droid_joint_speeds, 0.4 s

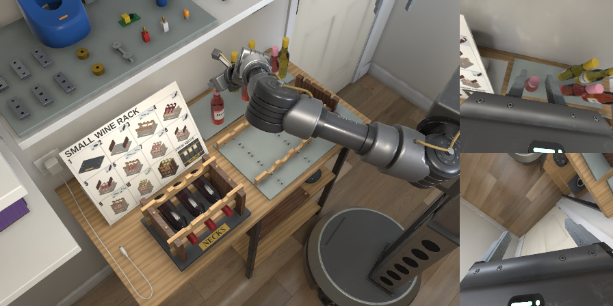R joints 142 54 -142 119 -71 21 -172, 431 -420 291, 0 0 -100, 68 74 0, 110. L joints 105 26 -124 85 -37 -16 -42, 742 210 228, 66 -12 -74, -18 -98 0, 38. Torso joints 875. Base. Camera 135 903 1216, 34 -42 -84, -78 -62 0

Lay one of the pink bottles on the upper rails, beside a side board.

[0.00, 0.00, 0.00, 0.00, 0.00, 0.00, 0.00, 0.00, -0.12, 0.00, -0.02, -0.03, 0.10, -0.07, -0.05, 0.66, 0.000, 0.000, 0.000, 0.000]
